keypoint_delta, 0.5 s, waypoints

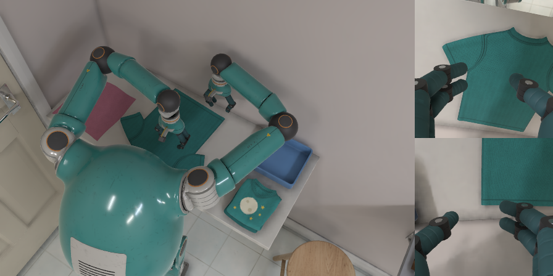R 51 1328 942, 0 100 0, -84 0 54, 49, tips 0 -40 146, 12 27 147, -12 27 147. L -114 1297 764, 0 100 -1, -90 1 43, 50, tips 0 40 146, 12 -28 147, -12 -28 147. Base. Camera 2280, 0 86 51, 100 -1 0

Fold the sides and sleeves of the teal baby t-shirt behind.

R506530510476500516526501486t500524496i500485497m500485497 L548529498528500482475500516t500476495i500517496m500517496
